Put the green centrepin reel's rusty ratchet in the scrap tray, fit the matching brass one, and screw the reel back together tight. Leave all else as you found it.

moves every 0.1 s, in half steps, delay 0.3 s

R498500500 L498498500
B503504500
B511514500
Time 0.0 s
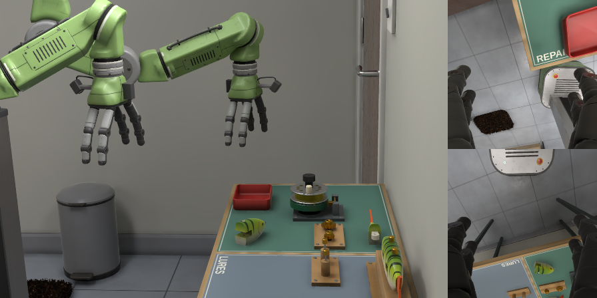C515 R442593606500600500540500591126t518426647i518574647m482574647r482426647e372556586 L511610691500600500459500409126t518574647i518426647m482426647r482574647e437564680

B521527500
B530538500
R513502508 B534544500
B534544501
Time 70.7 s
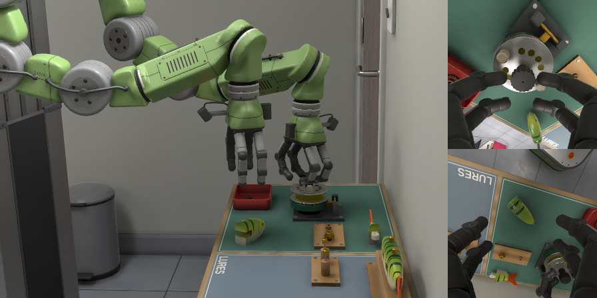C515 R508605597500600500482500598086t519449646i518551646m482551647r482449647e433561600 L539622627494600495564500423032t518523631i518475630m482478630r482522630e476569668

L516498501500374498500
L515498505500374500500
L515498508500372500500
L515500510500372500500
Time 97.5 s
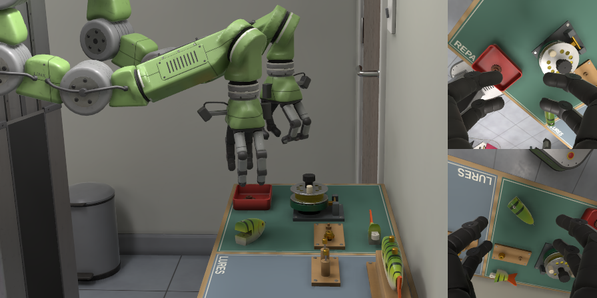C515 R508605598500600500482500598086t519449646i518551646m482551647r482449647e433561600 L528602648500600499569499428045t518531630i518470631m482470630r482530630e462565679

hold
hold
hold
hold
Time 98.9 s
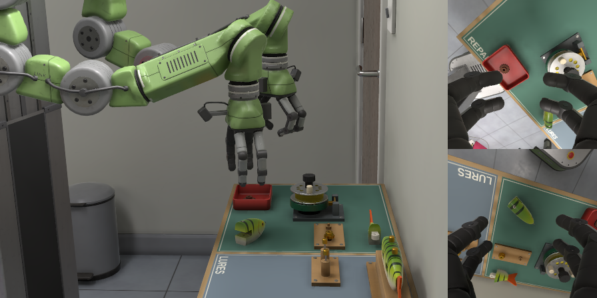C515 R508605597500600500482500598086t519449646i518551646m482551647r482449647e433561600 L526601650500600500573500432045t518531630i518470631m482470630r482530630e460564680

done
